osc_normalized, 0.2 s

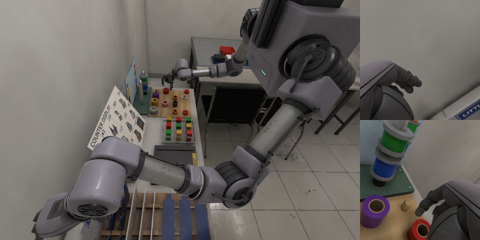R 415 -525 920, 7 6 -100, 62 -78 0, 43, tips 15 7 124, 24 85 126, 5 44 74, -11 40 66, -27 38 59. L 615 441 1146, 0 -2 -100, -100 1 0, 96, tips 15 12 123, 26 -105 124, 5 -106 125, -16 -106 122, -40 -102 103. Base. Camera 402 605 1633, -7 -73 -68, -100 3 7

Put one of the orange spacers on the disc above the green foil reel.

[-0.216, 0.075, -0.143, 0.012, -0.007, -0.002, 0.10, 0.000, 0.000, 0.000, 0.000, 0.000, 0.000, 0.000, 0.000, 0.000, 0.000, 0.000, 0.000, 0.000, 0.000, 0.000, 0.000, 0.000, 0.000, 0.000, 0.000, 0.000, -1.00, 0.000, 0.000, 0.000, 0.000, 0.000, 0.000, 0.000, 0.000, 0.000, 0.000, 0.000, 0.000, 0.000, 0.000, 0.000, 0.000, 0.000, 0.000]
